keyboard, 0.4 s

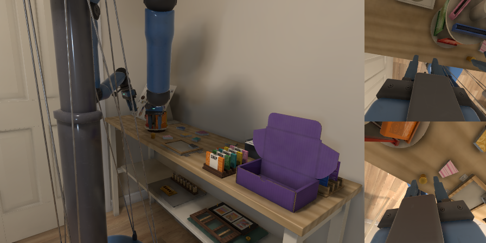R -146 347 1307, 1 100 0, 99 -1 -13, 42. L -298 277 1462, 24 95 18, 59 0 -80, 36. Base. Camera 1253, 0 23 97, 100 -2 0

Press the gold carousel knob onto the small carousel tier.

R> a8 f10 s6 q2 L> a5 f2 e1
